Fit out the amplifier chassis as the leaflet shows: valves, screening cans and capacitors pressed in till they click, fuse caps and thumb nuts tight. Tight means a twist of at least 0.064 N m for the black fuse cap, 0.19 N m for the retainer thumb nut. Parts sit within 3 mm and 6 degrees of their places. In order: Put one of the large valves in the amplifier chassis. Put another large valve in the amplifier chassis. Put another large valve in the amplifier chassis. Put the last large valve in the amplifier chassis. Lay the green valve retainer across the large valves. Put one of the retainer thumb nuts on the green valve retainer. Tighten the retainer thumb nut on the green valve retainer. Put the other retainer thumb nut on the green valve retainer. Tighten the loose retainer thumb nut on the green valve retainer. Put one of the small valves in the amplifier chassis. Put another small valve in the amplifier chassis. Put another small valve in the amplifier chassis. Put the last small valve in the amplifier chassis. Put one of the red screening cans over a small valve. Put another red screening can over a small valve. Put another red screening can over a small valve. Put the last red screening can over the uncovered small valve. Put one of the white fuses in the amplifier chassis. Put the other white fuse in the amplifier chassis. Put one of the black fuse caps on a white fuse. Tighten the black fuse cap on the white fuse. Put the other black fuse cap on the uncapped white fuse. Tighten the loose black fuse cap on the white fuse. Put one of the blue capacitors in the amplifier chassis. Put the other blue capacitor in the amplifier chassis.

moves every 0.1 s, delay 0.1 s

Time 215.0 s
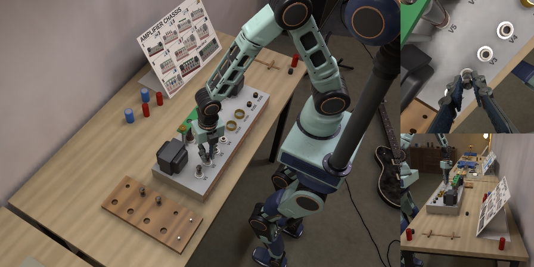C551 R507772445500600500592500540019e556631460

hold
R499502500
R499499500
hold
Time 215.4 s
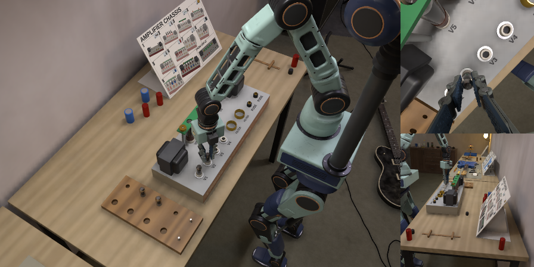C551 R507772445501600500592500540019e556631460

hold
R499499500500500500515
hold
hold
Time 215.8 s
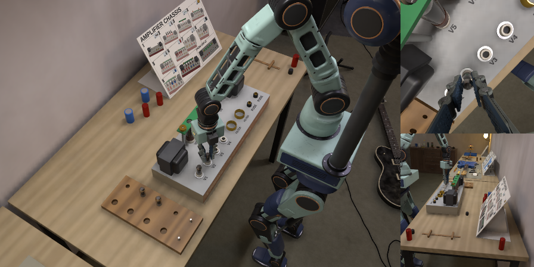C551 R506772445500600500592500540023e556631460

hold
hold
hold
R501494500
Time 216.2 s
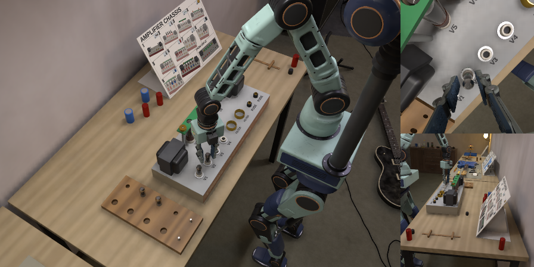C551 R506772445500600500592500540035e556630460

R501483500
R499473495500499500500
R494466485500497500500
R488472473500495500500
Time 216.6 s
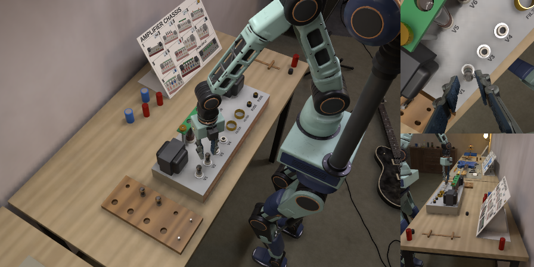C551 R506763443500600500591500541035e561628460

R481487463500492500500e489505493
R474499457500490500500
R468502458500489500500
R465506463500489500500
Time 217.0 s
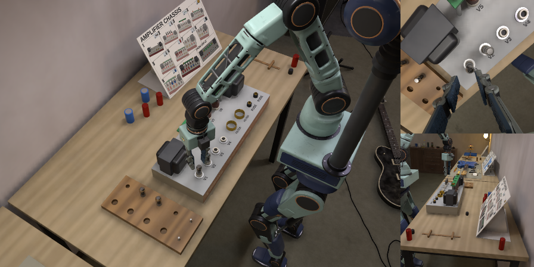C551 R496758427500600500585500553035e559629457

R462513469499489500500
R460519475499490500500
R458522479500490501500
R460523484500491501500
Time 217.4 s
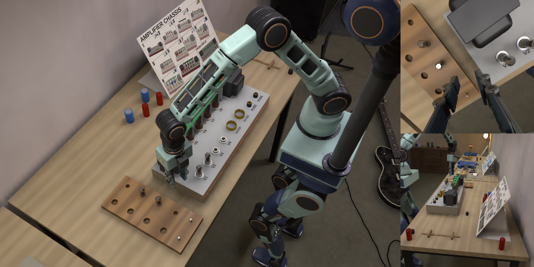C551 R479764414501600500576499565035e543640451

R464522489499493501500
R473518494499495501500
R481513497499496502500
R490508499
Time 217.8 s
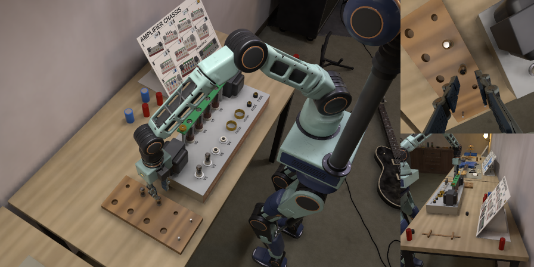C551 R466773409501600500569499573035e530655447

R496503500
hold
R500500500500500500500
hold
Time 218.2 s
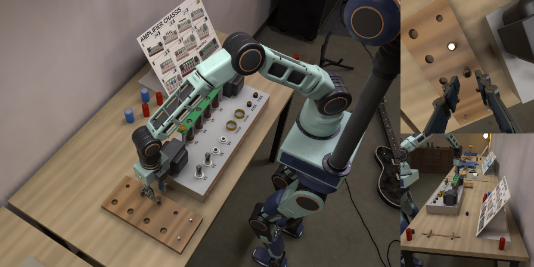C551 R464774409500600500568500573035e529657446

hold
R500509500500500500508
R500518500
R499524500
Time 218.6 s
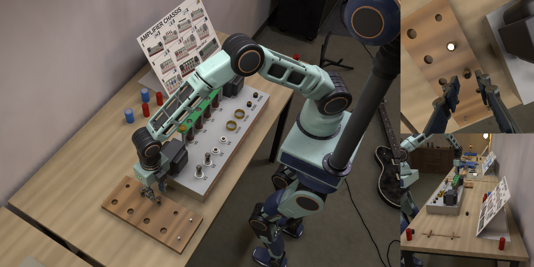C551 R464777409500600500568500574038e528658446

R500525501
R500520500
R500514500
hold
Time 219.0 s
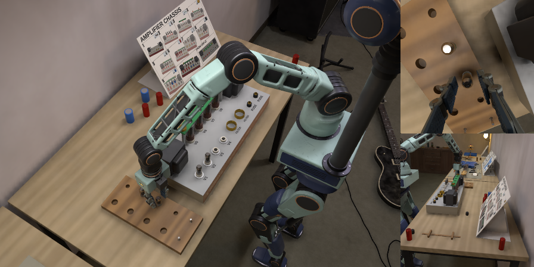C551 R464786409500600500568500573043e525663445

R500502500
hold
hold
R500500500500500500469
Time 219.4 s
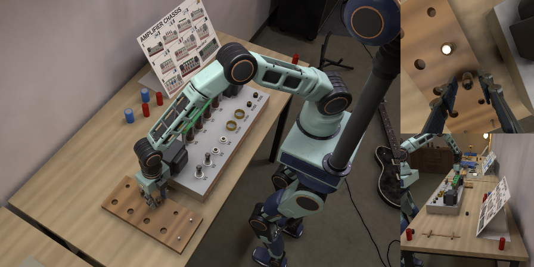C551 R464788409500600500568500573043e525664444

hold
hold
hold
hold
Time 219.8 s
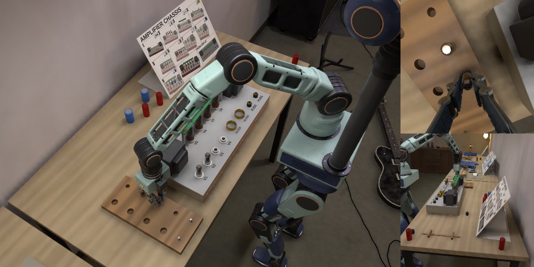C551 R464788409500600500568500573020e525664444

hold
R501494500
R503483501
R511473503500501500500
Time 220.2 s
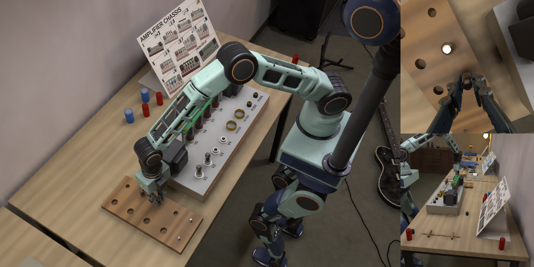C551 R464786409500600500568500573019e525663445

R522467506500504500500e520468510
R531465509500505500500e527463512
R537466513500506499500e531462511
R539467516501507498500e534464511
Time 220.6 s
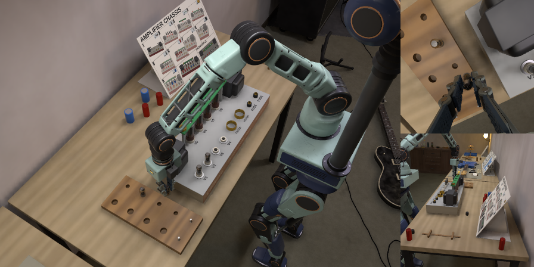C551 R474771412499600499572501570019e534650448

R537467518501507499500
R536469521500507499500
R536472525500507498500
R536479531500508498500
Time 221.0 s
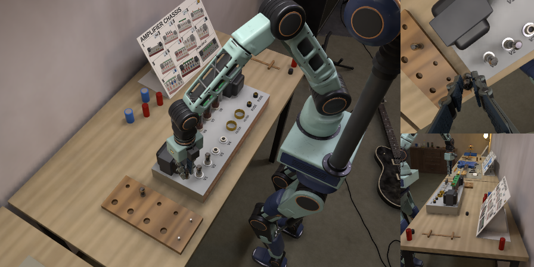C551 R491757421499600499579501562019e551634454

R535489536500509499500
R533496541500509499500
R529500544500509498500
R524504545501509499500
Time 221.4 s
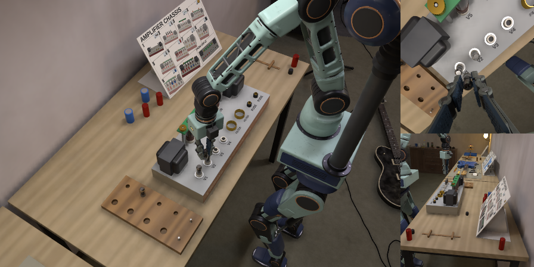C551 R505752437499600499586501551019e568625459

R520510545501508499500
R515518538500506499500
R508527526500504499500
R503528514501502500500
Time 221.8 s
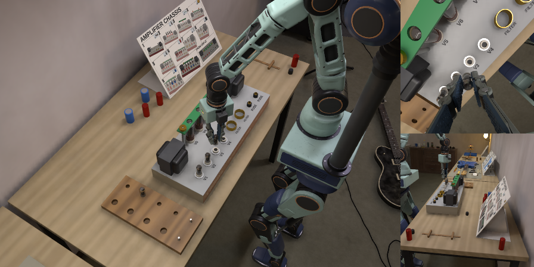C551 R513758455500600499591500541019e573623463

R501522507
R501512503
R501505501
hold
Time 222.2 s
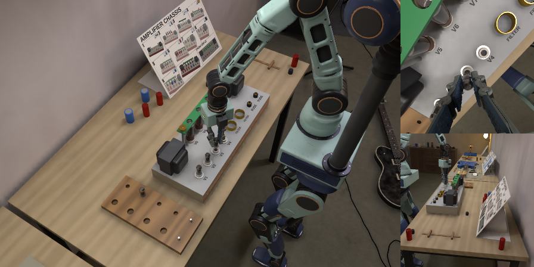C551 R514767458500600499592500540019e566625465

R500500500500501500500
hold
hold
R499505500
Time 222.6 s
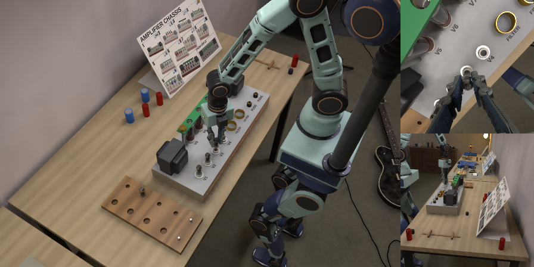C551 R514767458500600499592500539019e566625465

R499510500
R499510500
R500507500
R500506500
